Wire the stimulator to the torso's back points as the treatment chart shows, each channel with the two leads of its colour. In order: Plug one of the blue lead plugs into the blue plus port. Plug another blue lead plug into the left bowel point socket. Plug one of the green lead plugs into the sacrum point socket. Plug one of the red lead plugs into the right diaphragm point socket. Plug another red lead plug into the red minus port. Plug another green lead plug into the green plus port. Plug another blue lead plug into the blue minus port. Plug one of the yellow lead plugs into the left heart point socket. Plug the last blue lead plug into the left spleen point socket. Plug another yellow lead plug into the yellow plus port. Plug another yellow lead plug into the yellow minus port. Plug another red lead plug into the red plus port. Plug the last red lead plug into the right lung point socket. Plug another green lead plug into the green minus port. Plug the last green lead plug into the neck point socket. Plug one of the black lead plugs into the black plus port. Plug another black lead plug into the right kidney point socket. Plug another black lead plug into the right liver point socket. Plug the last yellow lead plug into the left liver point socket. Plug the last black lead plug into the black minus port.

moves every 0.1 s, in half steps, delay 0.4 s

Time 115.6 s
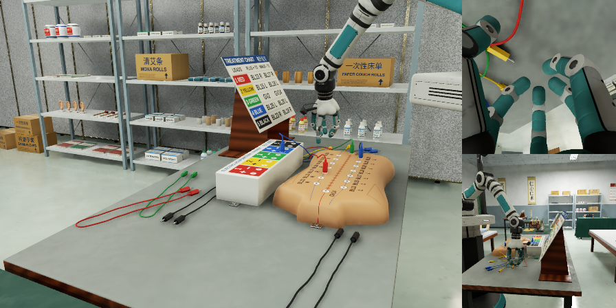C515 R594584621512598517558479579062t500424647i520493646m512517647r488517647l481494647e628450553

R515498533
R513498531
R509498530t500498500
R504498527t500499500
R503498525t500499500
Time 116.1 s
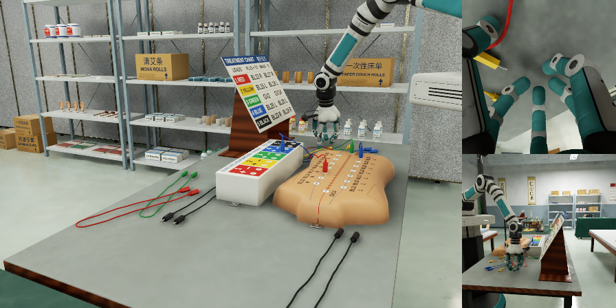C515 R596590626512598517558479579063t500424647i520493646m512517647r488517647l481494647e629455557

R504498524
R504498514t500501500
R503498505t500499500
Rt500497500
Rt500495500
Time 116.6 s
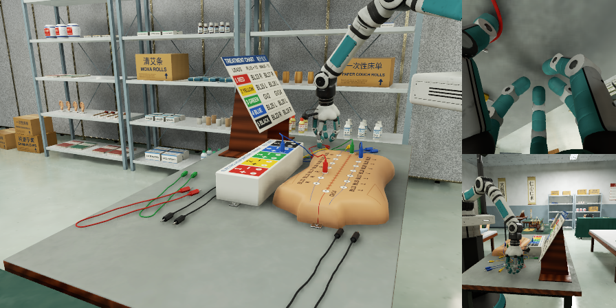C515 R597590633512598516558479579064t500422647i520493646m512517647r488517647l481494647e630460560

Rt500494500
hold
Rt500498500
Rt500502500
Rt500505499
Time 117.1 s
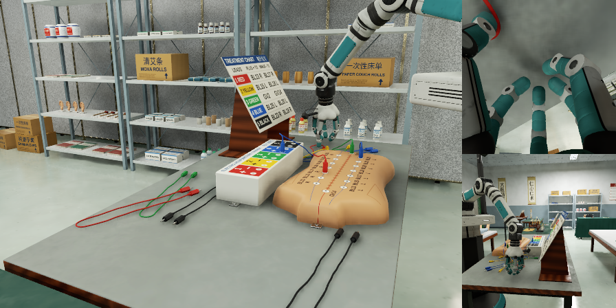C515 R597590635512598517558479579066t500418647i520493646m512517647r488517647l481494647e630460560

R500500500t500508499
R499498504t500509498
R497498507t500506499
R495498509t500501501
R495498509
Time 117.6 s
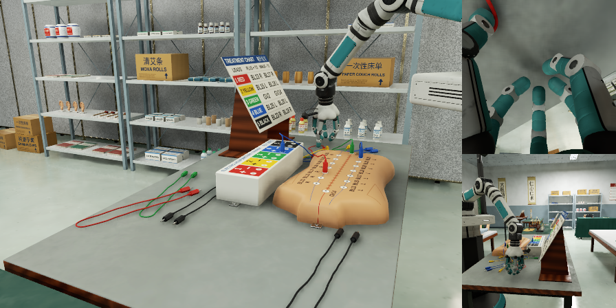C515 R597590635512598516558480579066t500419646i520493646m512517647r488517647l481494647e630460560

R495498509
R495496509t500498501
R497498507t500497501
R497498507
R495498509t500497500
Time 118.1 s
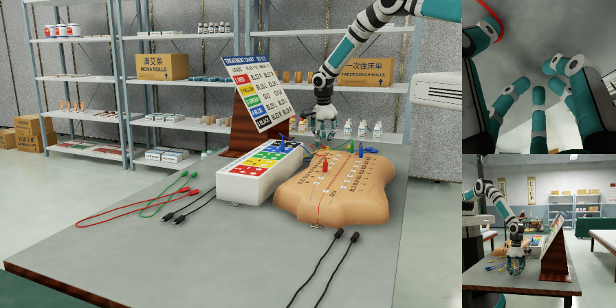C515 R595590637512598517558479579062t500424646i520493646m512517647r488517647l481494647e630463561

R495500509t500497499
R494500508t500496499
R493498505t500497499
R493498505
R493498505t500501500
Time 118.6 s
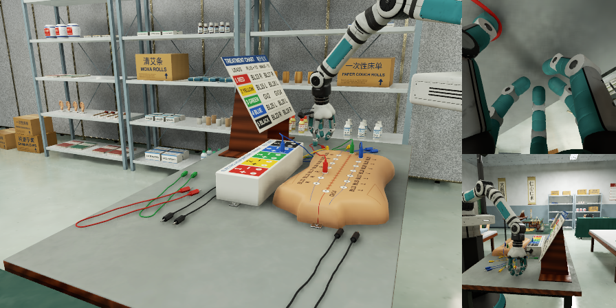C515 R594590640512598516558480579065t500420647i520493646m512517647r488517647l481494647e629466561

R493498505t500505501
R493498505t500508501
R492498506t500510501
R492498506t500508501
Rt500502501
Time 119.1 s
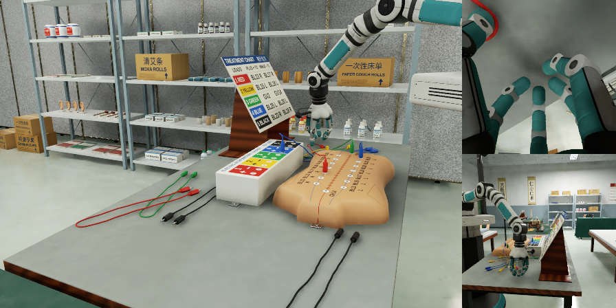C515 R591590642512598516558480579067t500417646i520493646m512517647r488517647l481494647e628468562

Rt500497500
R503498500t500492500
Rt500489499
Rt500489498
Rt500491498
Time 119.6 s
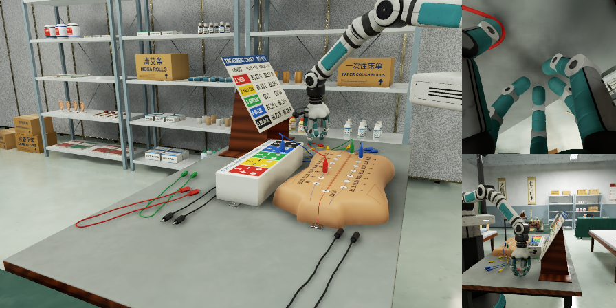C515 R589590643512598516558480579062t500425647i520493646m512517647r488517647l481494647e628470562

Rt500498498
Rt500505499
Rt500513500
Rt500518501
Rt500510502
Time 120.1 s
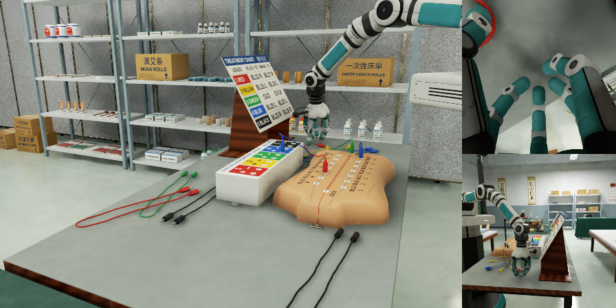C515 R589590643512598516558480579070t500412645i520493646m512517647r488517647l481494647e628471562

Rt500502501
Rt500497501
hold
Rt500496501
Rt500493500
